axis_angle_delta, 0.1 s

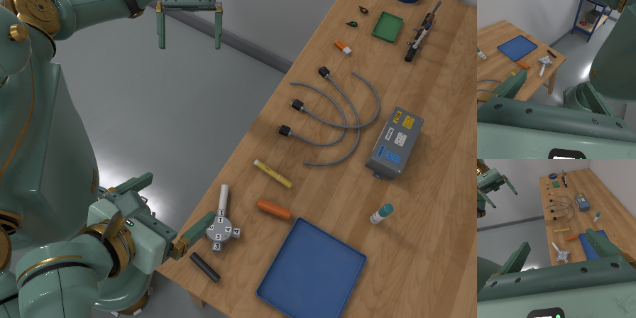R 382 -181 426, 55 63 -54, 79 -60 11, 110. L 401 213 332, -3 -85 -53, -99 8 -8, 110. Camera 432 -388 990, 8 43 -90, 100 -6 6

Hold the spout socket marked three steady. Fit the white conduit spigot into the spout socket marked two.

right position: 0.5 -0.2 -2.7; rotation: -0.55 0.46 0.70 2.8; gripper: 9.9
left position: 0.7 -1.9 -1.8; rotation: 1.00 -0.03 0.00 2.5; gripper: 9.8
